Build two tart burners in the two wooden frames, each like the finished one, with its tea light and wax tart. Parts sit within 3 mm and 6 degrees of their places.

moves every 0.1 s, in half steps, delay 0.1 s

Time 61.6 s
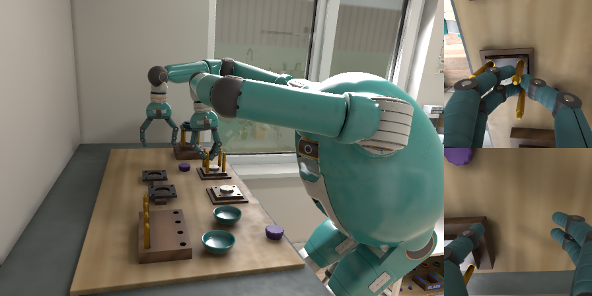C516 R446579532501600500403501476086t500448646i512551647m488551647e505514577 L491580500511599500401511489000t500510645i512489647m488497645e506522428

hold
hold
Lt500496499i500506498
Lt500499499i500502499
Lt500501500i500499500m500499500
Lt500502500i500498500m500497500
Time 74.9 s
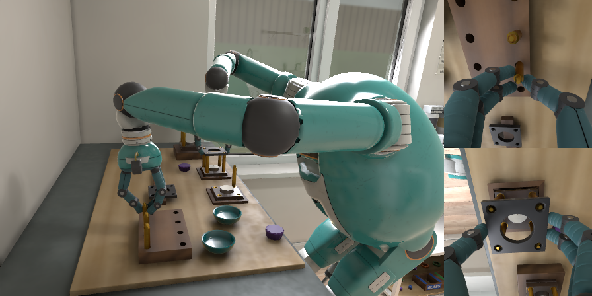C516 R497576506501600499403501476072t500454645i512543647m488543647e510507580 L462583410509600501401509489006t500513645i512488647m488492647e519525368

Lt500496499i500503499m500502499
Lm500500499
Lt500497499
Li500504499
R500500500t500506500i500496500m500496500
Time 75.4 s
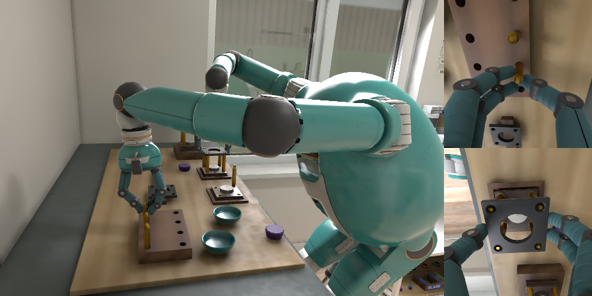C516 R497576506501600499403501476072t500454645i512543647m488543647e510507580 L462583410509600501401509489003t500512645i512489646m488494646e519525368

Rt500502500i500498500m500498500
R500500500500498500500t500499500i500501500m500501500 L500496500
Rt500498500i500502500m500502500 L500478500
R500500500500500500500t500497500i500504500m500504500 L501456502
Rt500496500i500505500m500505500 L502430504
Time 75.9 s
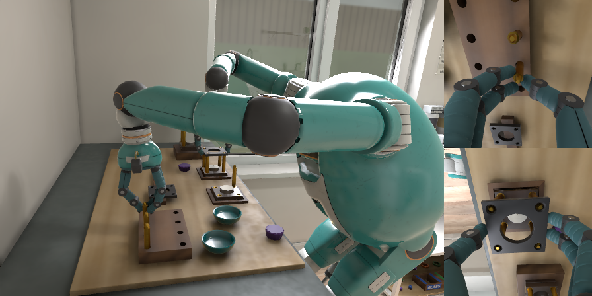C516 R497576506501600499403501475075t500452645i512544647m488544647e510507580 L462581410509600501401509489003t500512645i512489647m488494646e519524368

R500498500t500495500i500506500m500506500 L506416508
R501482502t500497500 L523444538t500497499m500501500
R500462504 L542486571t500496498i500505498m500502499
R495460528 L554508588
R490468557t500503500i500497500m500497500 L554510590t500495498i500506498m500502499
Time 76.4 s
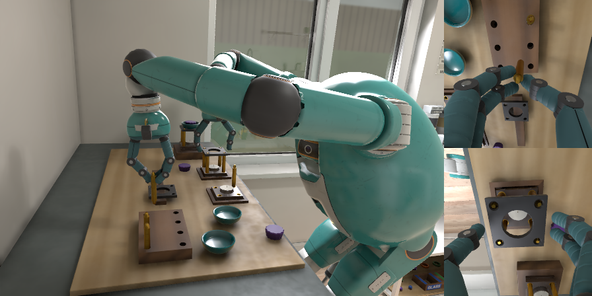C516 R497572507501600499403501475086t500448645i512551647m488550647e511505580 L466567418509600501401509489003t500512645i512489647m488494645e518518370

R491480559t500506500i500498500m500498500 L554510590e484494524
R492488543t500503500 L554510590
R496494521t500503500i500499500m500499500 L555512587
Rt500505500i500496500m500497500 L554512588m500501500
Rt500506500m500496500 L554510590
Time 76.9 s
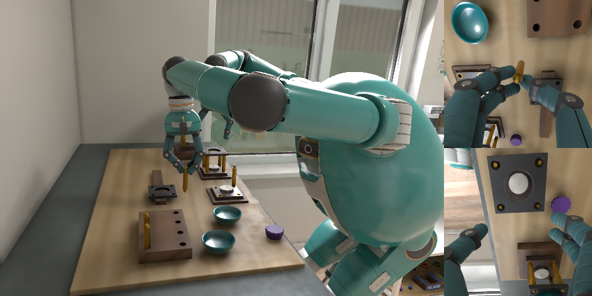C516 R495567518501600499403500475080t500452645i512549647m488549647e520505589 L482570442508600501401509489001t500511645i512489647m488496645e514517377

Rt500498500i500499500m500499500 L554510590
R498500501i500501500 L552510584
L549512577
R500500500m500501500 L536516558
L523518538500502500500
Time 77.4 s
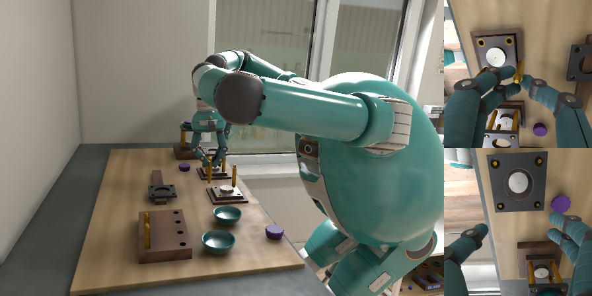C516 R495567518501600499403500475078t500452645i512547647m488547647e520505589 L497574466509600501401509489001t500511645i512489647m488497645e508518394

L510512518
L502506505i500507497
hold
hold
L499504498497500497500
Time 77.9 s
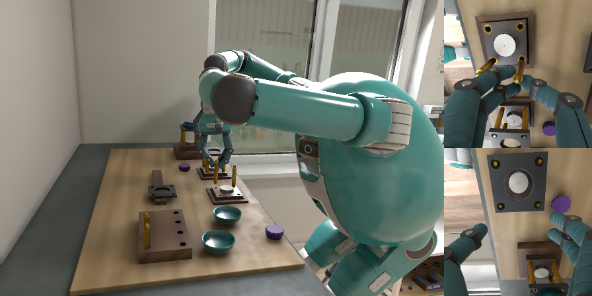C516 R495567518501600499403500475079t500451645i512547647m488547647e520505589 L499576470509600501401509490001t500511645i512489647m488497645e507519396

L497508499491500495500
L498514501
L500516500
L500516500
L500512500
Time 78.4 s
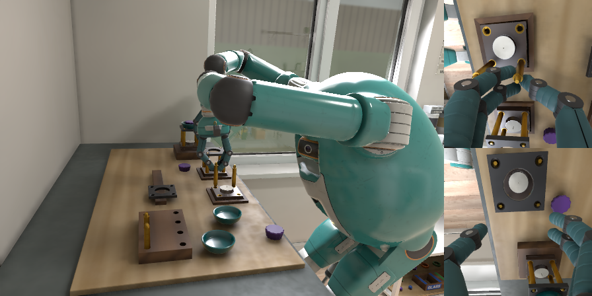C516 R495567518501600499403500475079t500451645i512547647m488547647e520505589 L499579470511599497401511489001t500511645i512489647m488497645e507520398

L500508500
hold
hold
hold
Lt500498500i500504499
Lt500501500i500501500
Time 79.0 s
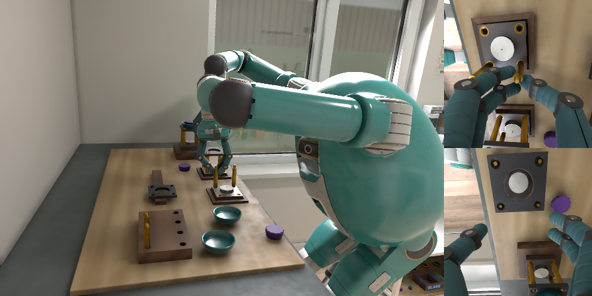C516 R495567518501600499403500475079t500451645i512547647m488547647e520505589 L499580470511599497401510489001t500511645i512489647m488497645e506521398

Lt500501500i500498500m500498500
Lt500503499i500497499m500497500
Lt500503499i500496499m500495500
L500496500t500507500i500493500m500488501
L498478496m500488502
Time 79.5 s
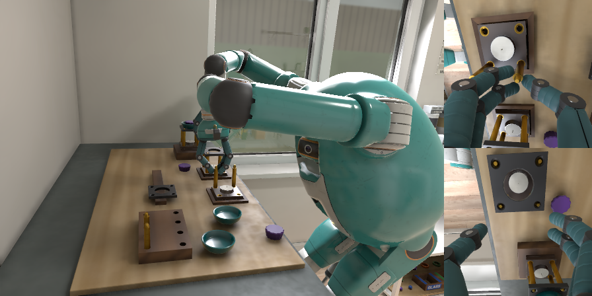C516 R495567518501600499403500475079t500451645i512547647m488547647e520505589 L499580470511599497401510489006t500514644i512486646m488494644e506521398

R501498497 L495456489t500504501m500490502
R503492481 L486440473t500502501i500499500m500494501
R507486460 L478438455
R510490432 L465464430502500499500
R512498412 L457492412
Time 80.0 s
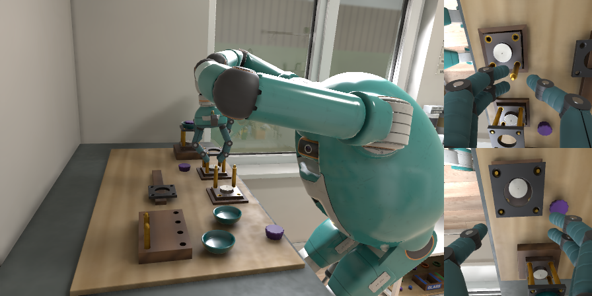C516 R496565514500600499403500475079t500451645i512547647m488547647e517505586 L496569464511599497401510489021t500520646i512481647m488482646e508515394

R513502400e439482415 L453506403502500499500
R512504399e445482408 L454508404
R514504398e449488402 L453508403501500502500e529502441
R515506400e455496402 L453508403
R514506398e464492398 L451506403501500502500
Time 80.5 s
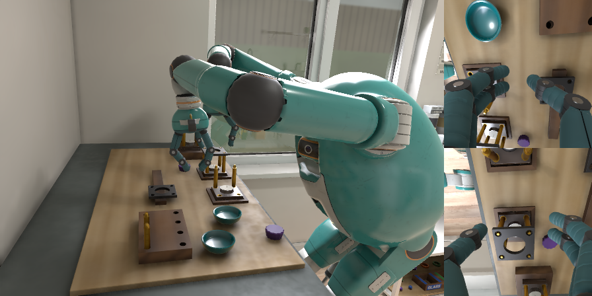C516 R499566489501600500403501475079t500451645i512547647m488547647e501501563 L484569439511599499401511490022t500520646i512481647m488481646e515517376

R514508398498500501500 L454508404503500501500
R515512400 L454506404
R516520401 L455508406
R514526402 L456510410500500500500
R513532405e497514399 L460512417501500502500
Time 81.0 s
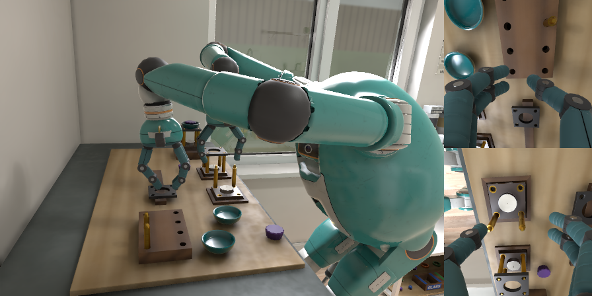C516 R503569461501600500403501475079t500451645i512547647m488547647e493501535 L471571413510599500401510490022t500520646i512481647m488481646e522519365

R513534405e504514400 L468516437501500502500
R514532407499500503500 L481518462
R513532409 L491512484
R510532419
R509530441 L500500500
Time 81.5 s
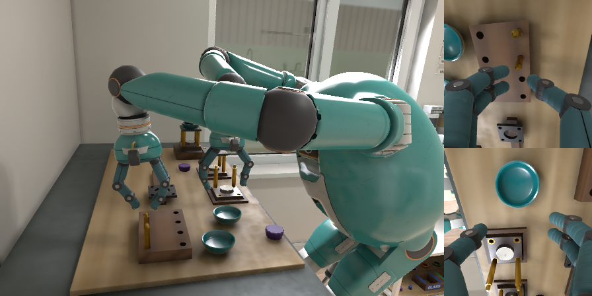C516 R507577436500600500403500475079t500451645i512547647m488547647e494506509 L464575399510599501401510490022t500520646i512481647m488481646e523521363

R506524465
R502514484
hold
hold
hold
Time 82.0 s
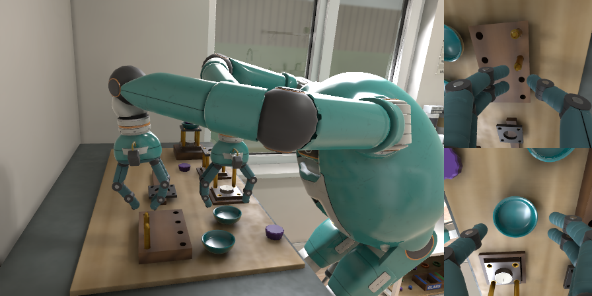C516 R508583426500600500403500475079t500451645i512547647m488547647e496511500 L464575399510600501401510490022t500520646i512481647m488481646e523521363

R500500500
R500502500
R503520501499500498500
R505536502
R503540503e498514496
R501532502t500505500i500496500m500496500
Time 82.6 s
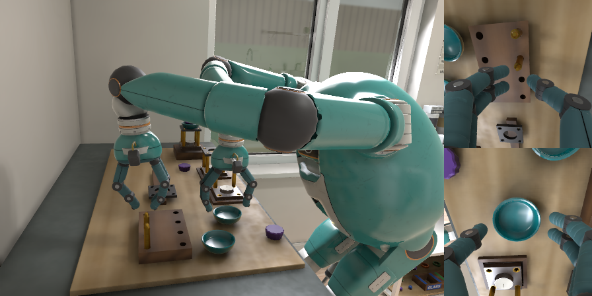C516 R509588427501600499403501475079t500451645i512547647m488547647e496514499 L464575399510600501401510490022t500520646i512481647m488481646e523521363

R502520499t500512500i500488500m500488500
R500510500t500512500
R500504500t500506500i500489500m500489500
Rt500501500i500501500m500501500
Rt500505499i500499499m500499499
hold
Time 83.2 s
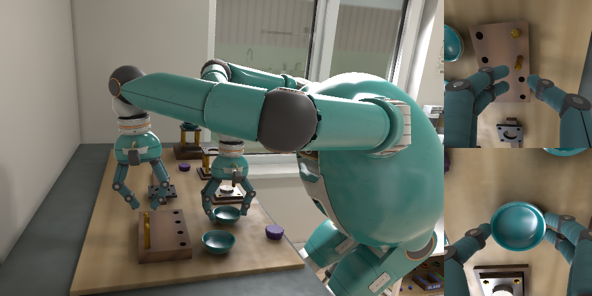C516 R509591427501600499403501476066t500457646i512540647m488540647e495515499 L464575399510600501401510490022t500520646i512481647m488481646e523521363

Rt500508499i500495499m500495499
Ri500494500m500493500
R498498501i500493500
R498482510
R496462526
R492446552500498500500
R488438573
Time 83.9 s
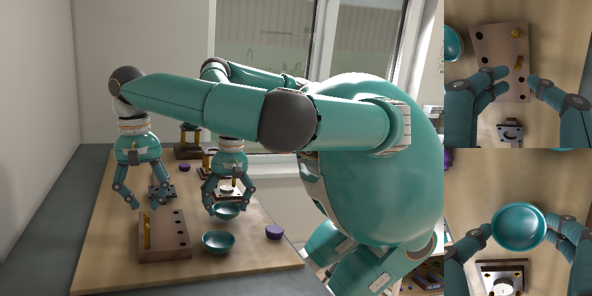C516 R509588429501600499403501475064t500459645i512540647m488540647e495513502 L464575399510600501401510490022t500520646i512481647m488481646e523521363

R488436584499496498500
R488436588501496497500e496456591
R487436586502496499500
R486438587502496499500
R486456593502496499500
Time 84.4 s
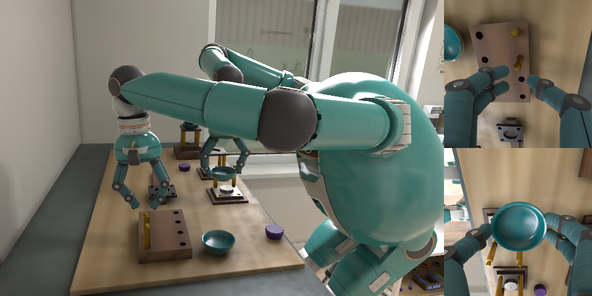C516 R505571451501600498404501472064t500459645i512540647m488540647e493502525 L464574399510600501401510490022t500520646i512481647m488481646e523521363

R487472600502494499500
R486490602 L500500500
R485502605502496499500e524504605
R486508607502494499500
R486508609500494500500
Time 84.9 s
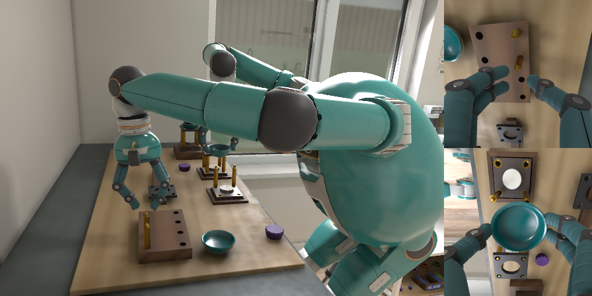C516 R502565478501600499405501468064t500459645i512540647m488540647e497500553 L464575399510600501401510490022t500520646i512481647m488481646e523521363

R485508605500496500500
R487506595502496499500
R491510569
R493512544502498499500
R496508521
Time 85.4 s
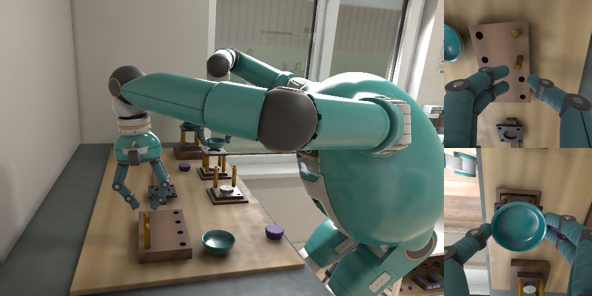C516 R498567505502600499407501464064t500459645i512540647m488540647e510505580 L464575399510600501401510490022t500520646i512481647m488481646e523521363

R499502507
hold
hold
R500502500 L502510499
R500508500499500503500 L504520498
R500512500 L504530498
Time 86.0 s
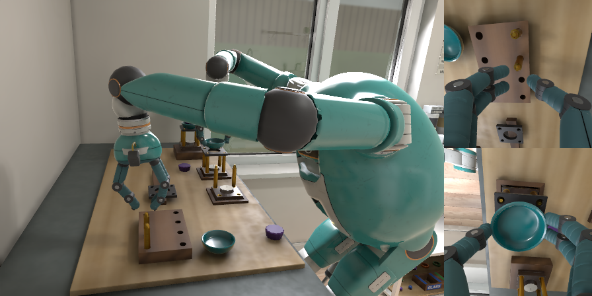C516 R498568507502600500407501464064t500459645i512540647m488540647e511505580 L464575399510600501401510490022t500520646i512481647m488481646e523522363

R500514500e500500500 L502536499t500495500i500504500m500504500
R500514500e498500496 L500530500i500505500
R501510497e498498495 L500520500t500494500i500505500m500504500
Re499498498 Lt500494500i500505500m500505500
R500500500 Lt500495500i500505500
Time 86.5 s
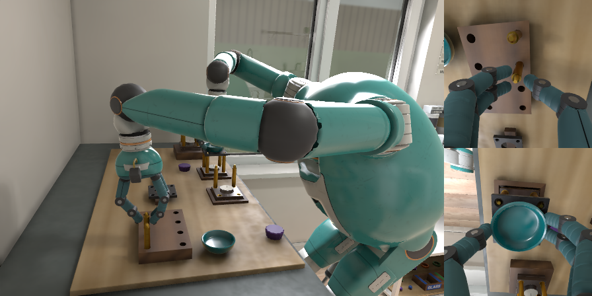C516 R498572506501600499407500464064t500459645i512540647m488540647e510506580 L464583399510600501401510490012t500515646i512486647m488485646e524525362

Lt500495500i500505500m500505500
Lt500499500i500501500m500505500
Lm500505500
Lm500505500
Lm500505500
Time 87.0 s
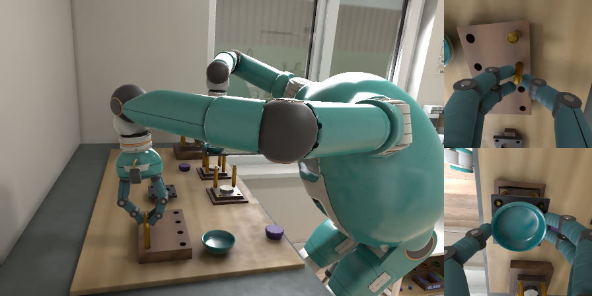C516 R498572506500600499407500464064t500459645i512540647m488540647e510506580 L464583399510600501401510490005t500512646i512487647m488491647e524525362

Lt500495498i500504498m500501499
Rt500505500i500496500m500496500 L500496500
Rt500502500i500499500m500498500 L500478500t500495498i500505498m500499499
R500500500500498500500t500499500i500501500m500501500 L500456500i500505499
Rt500498500i500502500m500502500 L503430503
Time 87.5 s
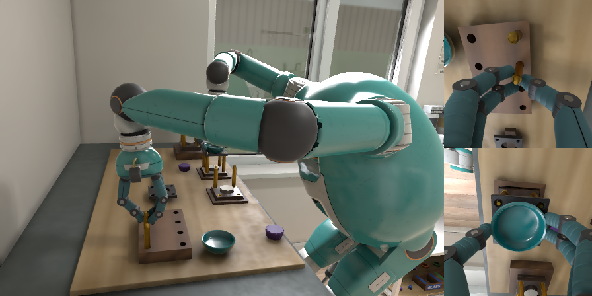C516 R498572506501600499407500464065t500459645i512540647m488540647e510506580 L464581399510600501401510490002t500510645i512488647m488494646e524524362

R500500500500500500500t500497500i500503500m500504500 L509420511
Rt500496500i500505500m500505500 L529446537t500495499i500506498m500501500
R500496500t500495500i500505500m500505500 L551486563t500495498
R498480501e502498499 L563506575t500494498i500507498m500502500e507492495
R491462504500498500500t500496500i500504500m500503500e508488503 L567510578i500507497m500502499
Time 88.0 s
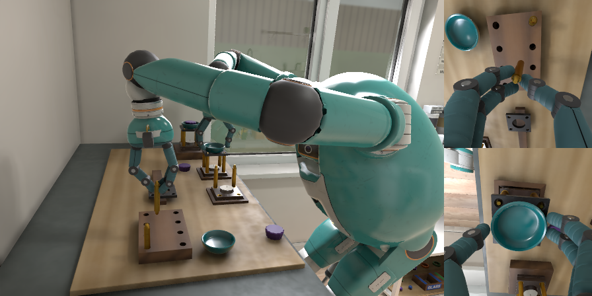C516 R498571506501600499407500463074t500454645i512545647m488545647e510506580 L470568406509600501401510490002t500510646i512488647m488494646e525518362

R468452516500494500500t500493500i500507500m500507500 L565508579t500494497i500508497
R447456528500488500500 L565508579
R439490531500486500500 L564510577500498500500
R441528530502486499500 L564510577
R455560522502490499500 L564508577
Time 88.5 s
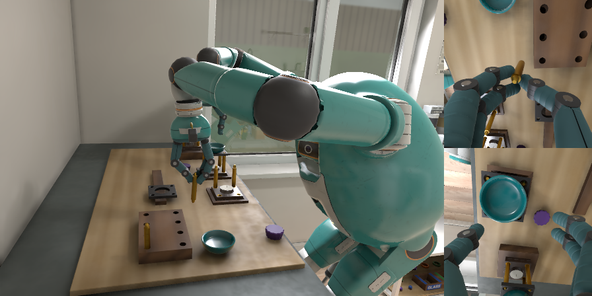C516 R488563511501600499410500456089t500446645i512552647m488552647e513505582 L489570427509600501401509489000t500509645i512488647m488496645e523517364

R473572512500494500500 L562508578
R485562506 L565508579
R493542505501498502500 L564508577
R498520501 L561510574
R500506500 L556512567e471494554
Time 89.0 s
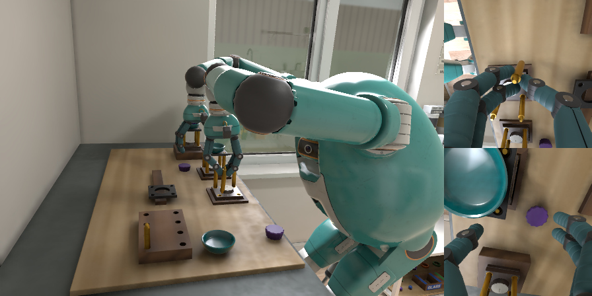C516 R481578515501600500413501451090t500446645i512552647m488553647e511511583 L506572448509600501401509489000t500509645i512488647m488496645e516517374

L541516550
L526518530
L510510513
L502502504
L500500500
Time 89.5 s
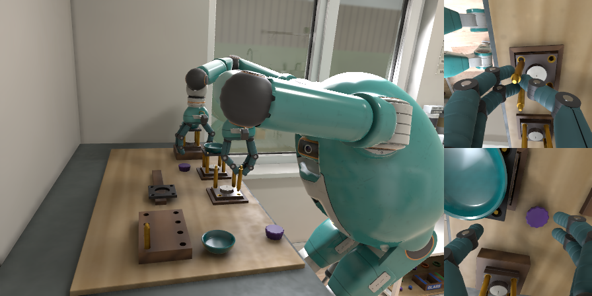C516 R481578515501600500413501451090t500446645i512552647m488553647e511511583 L516576459510600501401510489000t500509645i512488647m488496645e511517384

hold
hold
L498504501498500495500
L496508502495502489500
L498514501496502491500
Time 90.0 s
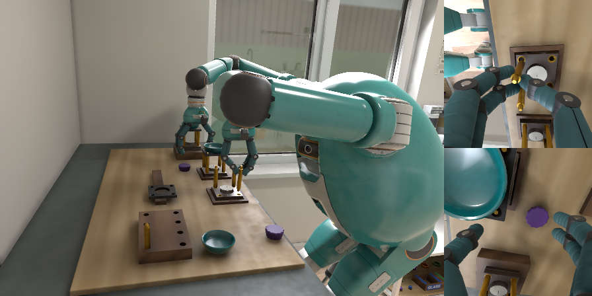C516 R481578515501600500413501451090t500446645i512552647m488553647e511511583 L516576459511599501401511489000t500509645i512488647m488496645e511518385

L500518500
L500516500
L500512500t500495498i500509496
hold
L500502500
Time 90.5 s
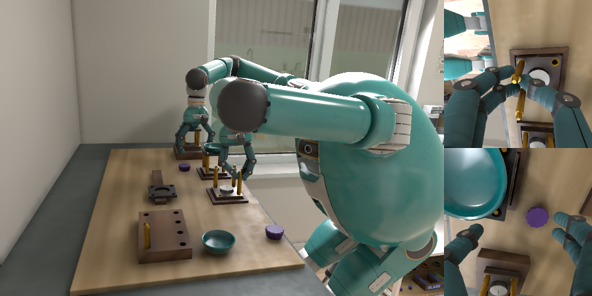C516 R481578515501600500413501451090t500446645i512552647m488553647e511511583 L516580459515599499402515489000t500509645i512488647m488496645e510520386

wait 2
Rt500499500i500502500m500501500
Rt500493502i500507501m500506501
Rt500489502i500512501m500514501
Rt500485501i500513501m500517500
Rt500486499i500514499
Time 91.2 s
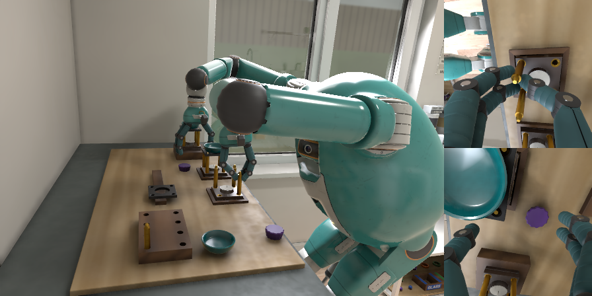C516 R481578515501600500413501451107t500438647i512561648m488562648e511511583 L516581459515599499402515489000t500509645i512488647m488496645e510521386

Rt500491499i500510499m500508499
Rt500494499m500504499
hold
hold
R497502499t500509500i500492500m500492500 Lt500498499i500505498
R495504498t500512500i500488500m500488500 L500500500498498501500t500499500i500501500
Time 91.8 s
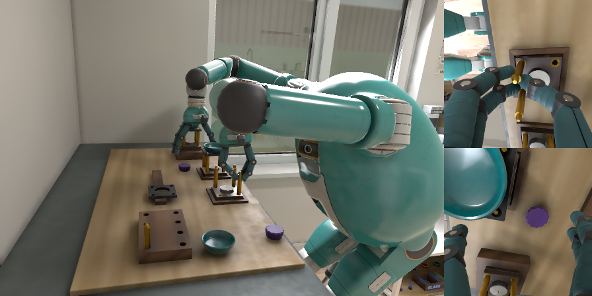C516 R481578515501600500413501451126t500425646i512574647m488574647e511511583 L516581459515599499402515489000t500509645i512488647m488496645e510521386

R493506499i500489500m500488500 Lt500501500i500498500m500498500
R493506499t500508499i500490500m500489500 L500500500500500500500t500503500i500497500m500497500
R493504499t500507499i500489499m500489499 Lt500504499i500496499m500495500
R493504499i500489500m500489500 L500496500t500509500i500493500m500489501
R493504499t500506500i500489500m500489500 L499478498i500495500m500489502
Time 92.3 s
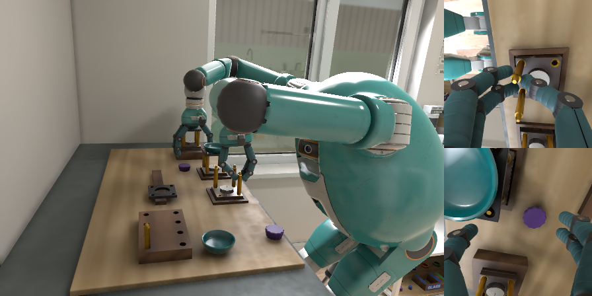C516 R479580514501600500413501451100t500440646i512557647m488557647e510512582 L516581459515599498402514489006t500512645i512485647m488494645e510521386

R493506499t500507500i500488497m500487496 L496458495i500497500m500490502
R493506499t500508500i500489494m500488492 L487442480
R493508499498500501500t500509500i500488488m500487486 L474442461i500501500
R493510499t500509498i500489486m500495493 L458462438501500502500
R491510500t500509495i500496493m500496493e498494495 L449490422m500499500
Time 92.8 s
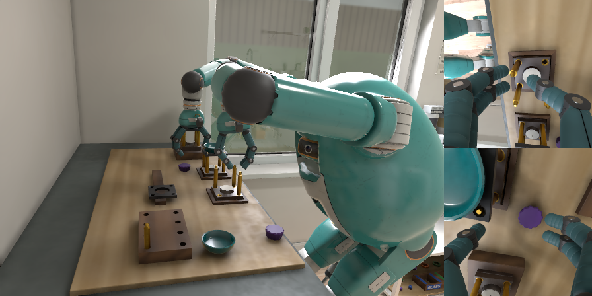C516 R477581514501600499413500451071t500450646i512539641m488537639e509513581 L513570455514599498402514489021t500520646i512480647m488482646e513515382

R490510498t500509491i500497494m500498495e494498492 L443502414
R490508498t500510488i500499498 L443504414501500502500
R493510499t500504493m500499498 L443506414
R491510500t500503495 L443506416501500502500
R491508500t500502496 L443506414
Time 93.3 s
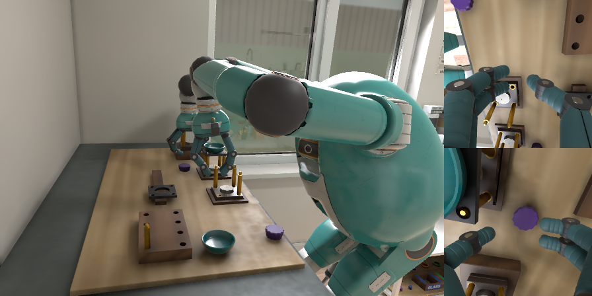C516 R475584514501600499413500451050t500465634i512532631m488532631e508513580 L498569433513599500402513489021t500520646i512481647m488481647e522517366

R493508499t500503499i500499500m500499500 L443506414501500502500
R495508498t500502502i500497499m500497499 L443504416500500504500e526498474
R496506500t500501499i500500499m500499500 L443504416
R497504499i500501500m500501500 L443504416
R497504499t500500497m500501500 L443506416501500502500
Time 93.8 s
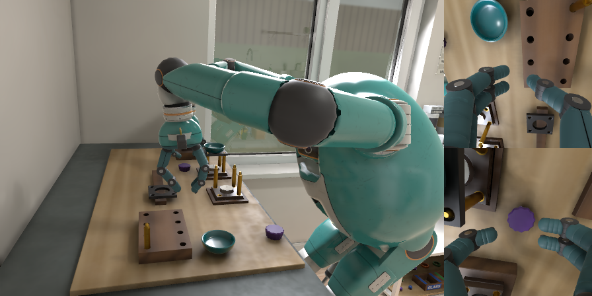C516 R473586513501600499413500451047t500467633i512530630m488531630e507514580 L482570410511599500401511489021t500520646i512481647m488481647e528518358

R496506500m500501500 L445510419
R496506500 L450512426502500504500
R497504499 L463516446
R497504499 L477516467
L489512485
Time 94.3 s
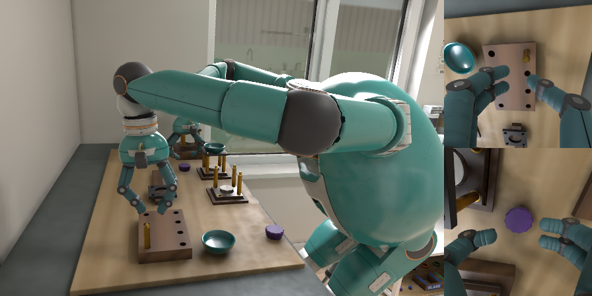C516 R472587513501600499413500451048t500467630i512532631m488532631e506515579 L468573390510599502401510489021t500520646i512481647m488481647e529521357

hold
hold
hold
R500516500
R501530502
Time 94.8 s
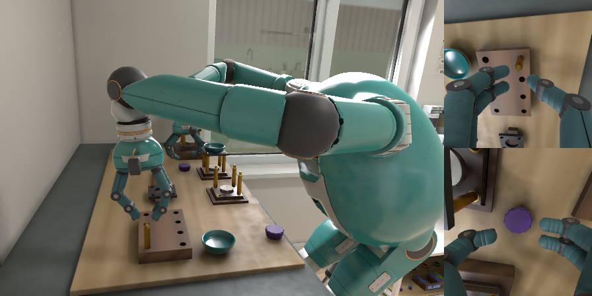C516 R472587513501600499413500451048t500467630i512532631m488532631e506515579 L467574388510600501401510489021t500520646i512481647m488481647e529521357

R501532502
R502524499t500504500i500496500m500496500
R501520497t500511500i500488500m500488500
R499514498i500488500m500488500
R498508501t500504500i500498500m500498500
